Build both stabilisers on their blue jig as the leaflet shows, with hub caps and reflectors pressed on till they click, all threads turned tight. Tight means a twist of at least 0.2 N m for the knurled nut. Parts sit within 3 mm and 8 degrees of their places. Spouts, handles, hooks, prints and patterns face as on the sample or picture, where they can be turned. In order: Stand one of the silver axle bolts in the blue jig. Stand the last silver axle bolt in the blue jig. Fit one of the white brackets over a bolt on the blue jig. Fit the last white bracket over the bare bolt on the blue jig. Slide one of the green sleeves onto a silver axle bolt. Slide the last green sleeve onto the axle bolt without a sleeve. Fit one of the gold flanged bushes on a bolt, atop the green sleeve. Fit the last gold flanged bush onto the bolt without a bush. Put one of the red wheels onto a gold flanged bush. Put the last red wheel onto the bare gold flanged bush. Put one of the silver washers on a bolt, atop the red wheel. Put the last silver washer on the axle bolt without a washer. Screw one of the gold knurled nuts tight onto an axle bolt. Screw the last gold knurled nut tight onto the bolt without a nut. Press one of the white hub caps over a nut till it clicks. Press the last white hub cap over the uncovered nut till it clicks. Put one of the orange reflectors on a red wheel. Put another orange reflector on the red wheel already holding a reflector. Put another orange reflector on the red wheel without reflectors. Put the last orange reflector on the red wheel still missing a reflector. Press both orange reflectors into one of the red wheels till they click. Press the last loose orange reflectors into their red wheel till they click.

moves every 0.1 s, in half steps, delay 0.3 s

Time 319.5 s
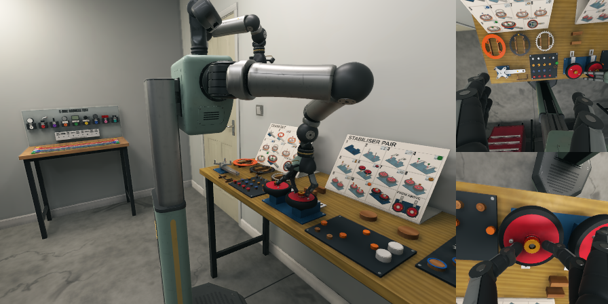C514 R568598472496600503427495569030t500475644i523599632m500523647r477601630e572496403 L539490586499600500535500406126t500576645i523426647m500426647r477426647e467421607

R498498500500392500500e511490523
R498498500500394500500
R498498502500394500500e511486523
R496498503500394500500
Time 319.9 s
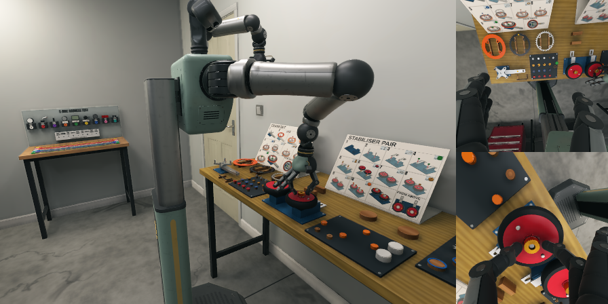C514 R568598473495600499400495495030t500475644i523599632m500523647r477601630e574494407 L539491586499600500535500406126t500576645i523426647m500426647r477426647e467420607

R496498501500394500500
R496498501500394500500e508488517
R496498501500394500500
R498498500502394498500
